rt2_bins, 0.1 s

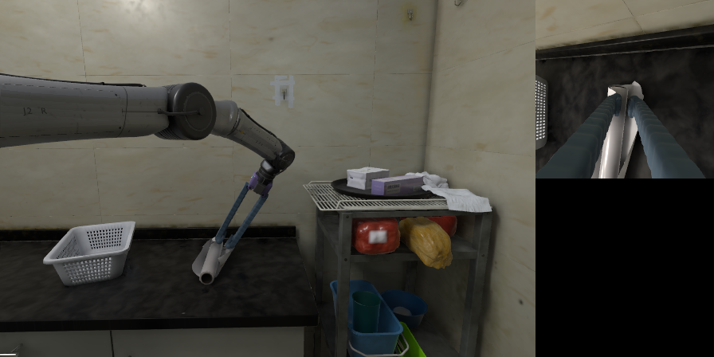R 417 -890 58, 51 19 -84, -59 -63 -50, 16. Camera -461 -223 489, 69 -71 -17, -72 -69 -1

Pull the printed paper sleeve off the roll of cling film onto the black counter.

0 127 126 124 128 128 128 243
